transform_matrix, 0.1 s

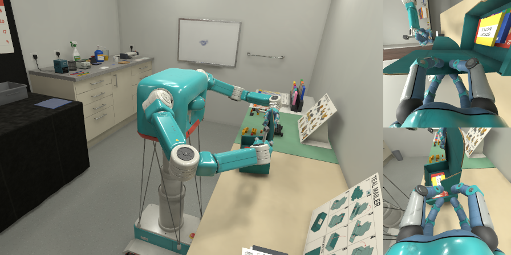R 486 -121 1002, 4 94 -33, 68 -26 -68, 23, tips 0 -18 123, 19 0 122, 0 18 123, -17 0 122. L 501 151 1000, -5 -94 -35, -70 28 -65, 13, tips 0 14 120, 17 0 120, 0 -12 120, -13 0 120. Base. Camera 474 -1134 1511, -28 87 -41, 94 33 5
right matrix: 0.731 0.682 0.036 0.486 0.199 -0.262 0.944 -0.121 0.653 -0.683 -0.327 1.002; gripper: 0.023; thumb: 0.000 -0.018 0.123; index: 0.019 0.000 0.122; middle: 0.000 0.018 0.123; ring: -0.017 0.000 0.122
left matrix: -0.709 -0.704 -0.051 0.501 -0.210 0.279 -0.937 0.151 0.674 -0.653 -0.346 1.000; gripper: 0.013; thumb: 0.000 0.014 0.120; index: 0.017 0.000 0.120; middle: 0.000 -0.012 0.120; ring: -0.013 0.000 0.120
base: 0.000 0.000 0.000

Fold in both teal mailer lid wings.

right matrix: 0.731 0.682 0.025 0.489 0.314 -0.369 0.875 -0.114 0.606 -0.632 -0.484 1.038; gripper: 0.026; thumb: 0.000 -0.020 0.123; index: 0.020 0.000 0.123; middle: 0.000 0.020 0.123; ring: -0.020 0.000 0.123
left matrix: -0.717 -0.694 -0.056 0.506 -0.311 0.391 -0.866 0.144 0.623 -0.604 -0.497 1.038; gripper: 0.009; thumb: 0.000 0.013 0.120; index: 0.015 0.000 0.119; middle: 0.000 -0.010 0.119; ring: -0.009 0.000 0.118
